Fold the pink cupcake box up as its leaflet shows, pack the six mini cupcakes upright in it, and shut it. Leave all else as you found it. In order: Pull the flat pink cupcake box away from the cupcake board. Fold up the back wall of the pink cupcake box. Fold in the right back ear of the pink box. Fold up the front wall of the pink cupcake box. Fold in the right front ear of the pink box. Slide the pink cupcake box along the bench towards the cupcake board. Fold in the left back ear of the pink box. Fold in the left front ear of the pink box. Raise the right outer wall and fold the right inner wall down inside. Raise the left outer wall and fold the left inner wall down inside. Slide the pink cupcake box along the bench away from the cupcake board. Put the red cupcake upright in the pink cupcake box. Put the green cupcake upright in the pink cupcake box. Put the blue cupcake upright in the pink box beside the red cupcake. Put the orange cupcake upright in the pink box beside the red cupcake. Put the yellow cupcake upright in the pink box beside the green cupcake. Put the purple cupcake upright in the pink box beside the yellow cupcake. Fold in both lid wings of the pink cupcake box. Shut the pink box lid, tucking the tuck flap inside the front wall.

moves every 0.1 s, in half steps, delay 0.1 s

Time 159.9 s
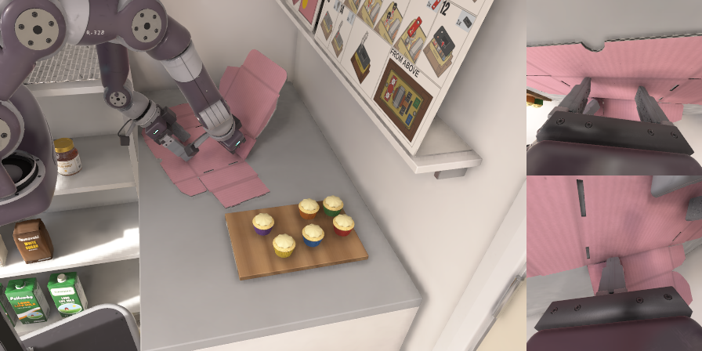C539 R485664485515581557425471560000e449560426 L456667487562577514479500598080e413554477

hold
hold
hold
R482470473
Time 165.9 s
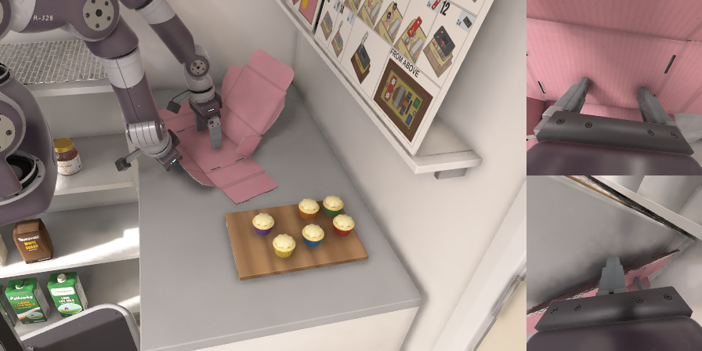C539 R446666470503581558427462556000e431554420 L468669502509599506450499587087e421558485

R513494505485468484500
R510490505488466484500
R507488504488466487500
R504488504488466487500
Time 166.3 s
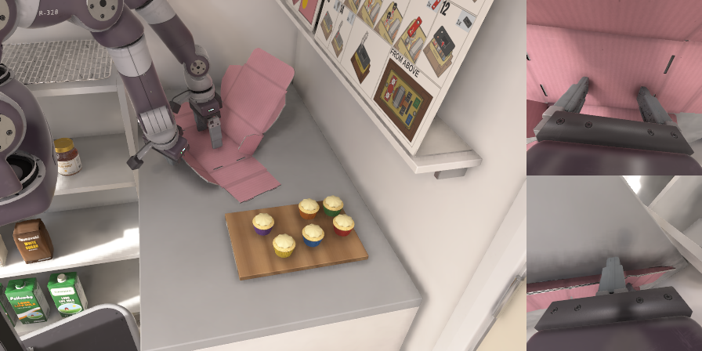C539 R448665470499587550411476540000e433550422 L468669503509599506450500587087e421558485

R504486504488466487500
R504486504488466487500
R504486504488466487500
R506486506490466487500
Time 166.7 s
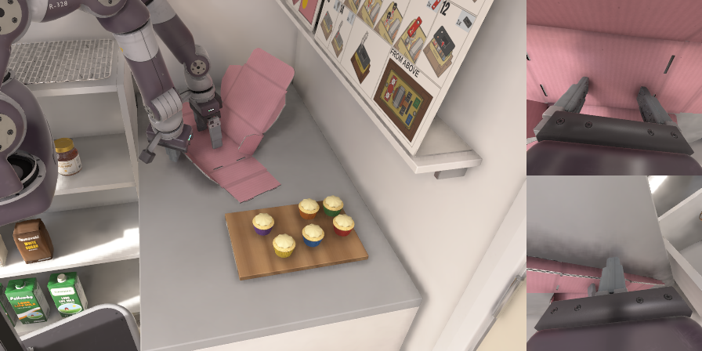C539 R449662471496591541402487518000e435546425 L468669503509599506450500587087e421558485

R508486506492464488500
R511486506493464490500
R511486506495464489500
R511486506495464489500
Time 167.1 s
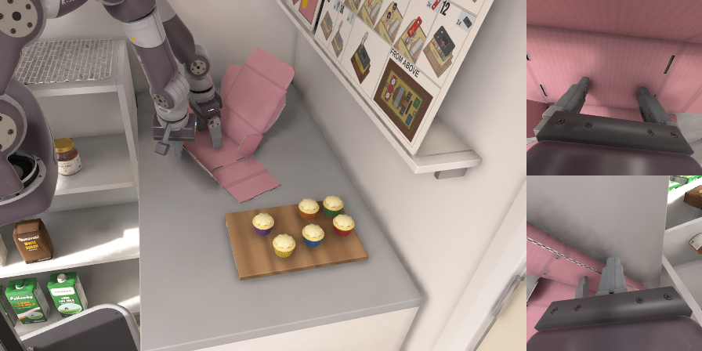C539 R451660472494594534400496493000e437543429 L468669503509599506450500587087e421558485

R513486507495464489500
R515488507495464489500
R515490507496464490500
R518492508497464491500
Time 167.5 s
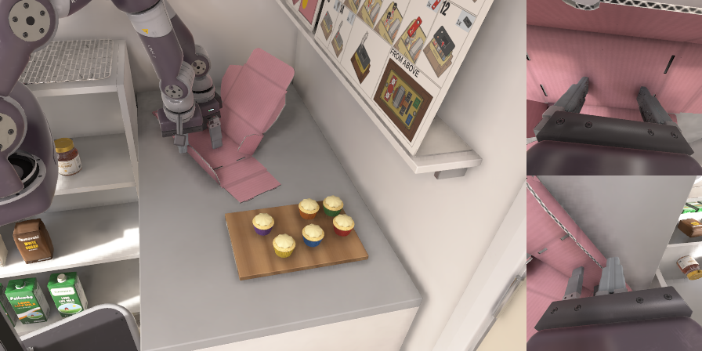C539 R454657473493596528406503466000e439540431 L468669503509599506450500587087e421558485

R520492509497466491500
R524498513496478501500 L494510497
R529506516494492508500 L494508497
R531518515496500507500
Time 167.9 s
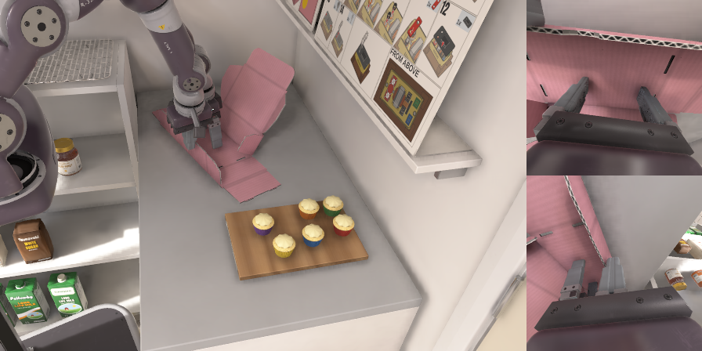C539 R459656476488596524415503448000e442541433 L468669503509599506450500587087e421558485

R528528515497502503500
R520528509
R510526505
R504524502
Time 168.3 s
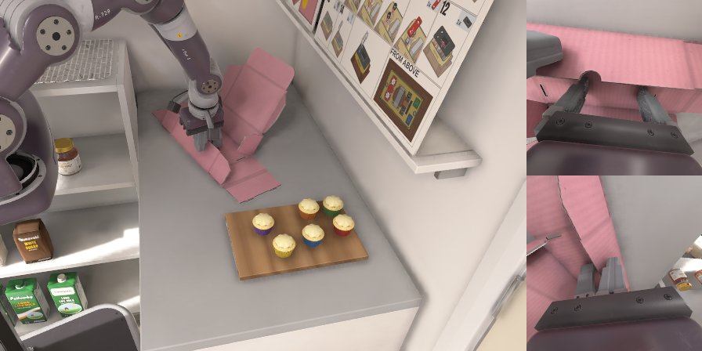C539 R464661478486597522415500448000e446548435 L468669503509599506450500587087e421558485

R500520500
R496516496
hold
hold
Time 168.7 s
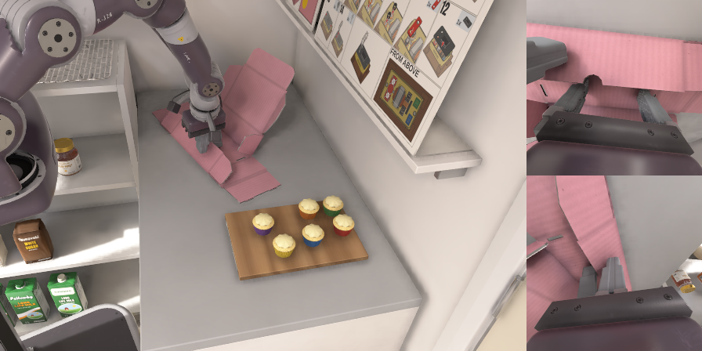C539 R465662479487597523414501448000e447550435 L468669503509599506450500587087e421558485

hold
hold
hold
hold
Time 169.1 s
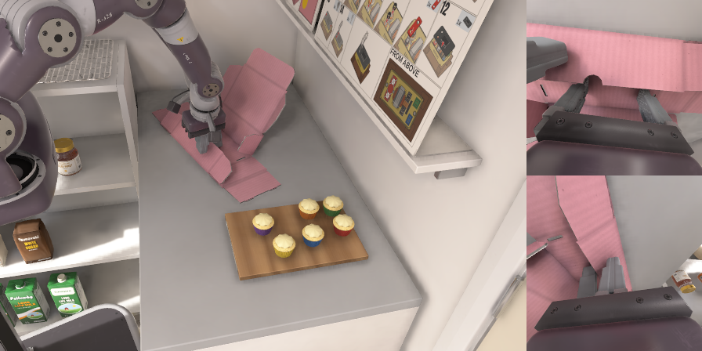C539 R465662479487597523414501448000e447550435 L468669503509599506450500587087e421558485

R468494478497504503500
R445480459498510504500
R452486446498518507500
R468502434497524508500
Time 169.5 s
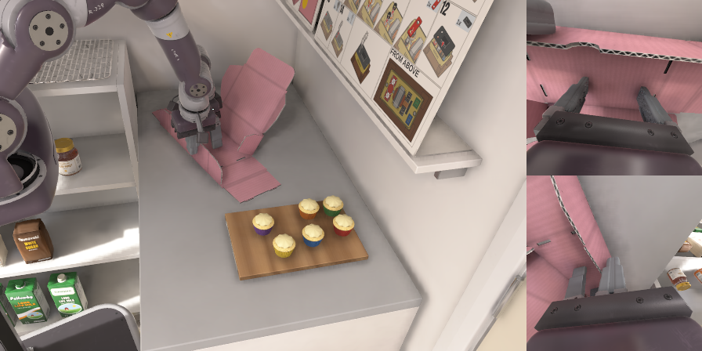C539 R458660474487596523412500453000e444545434 L468669503509599506450500587087e421558485

R485512420498526510500 L494508497
R498516411500526511500
R505518410503526511500
R505518418503526511500
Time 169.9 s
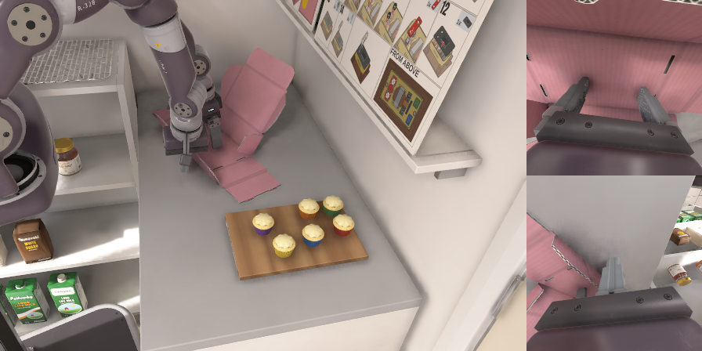C539 R456662457485595526405492471000e446542426 L468669503509599506450500587087e421558485

R501510449501516507500
R499504482
hold
hold
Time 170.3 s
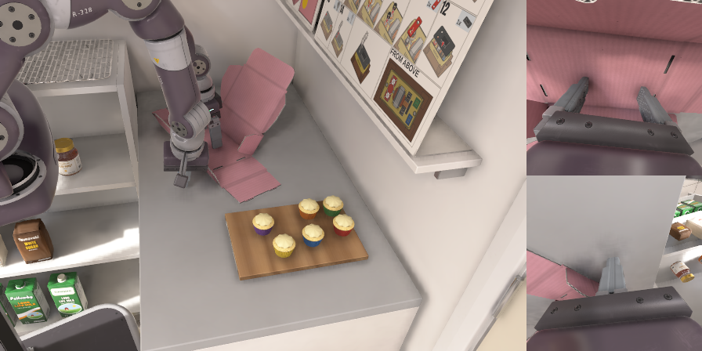C539 R457664448483594529403489480000e450544418 L468669502509599506450500587087e421558485

R497498500
hold
R520498503499502501500
R559498510497502503500
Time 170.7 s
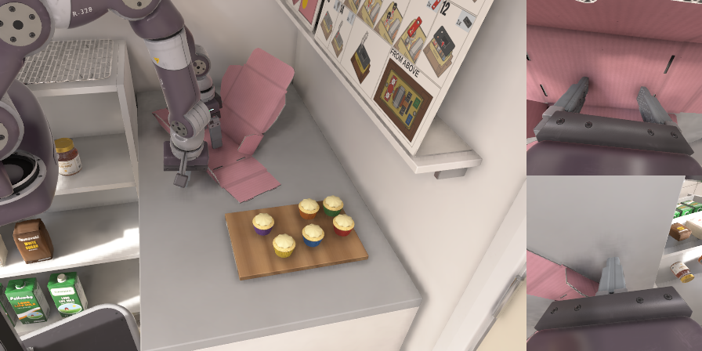C539 R458664448483594528403488480000e450544418 L468669502509599506450500587087e421558485

R579500516497510506500 L494510497
R576500525494522508500
R558500536494532508500
R541500549494534508500
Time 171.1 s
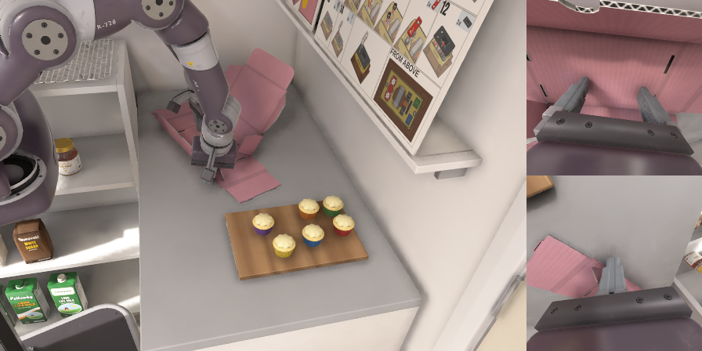C539 R473664452481594527402483492000e457547419 L468669502509599506450500587087e421557485

R525498553494534508500
R513498546494534508500
R502498540494536508500
R493498542494536508500
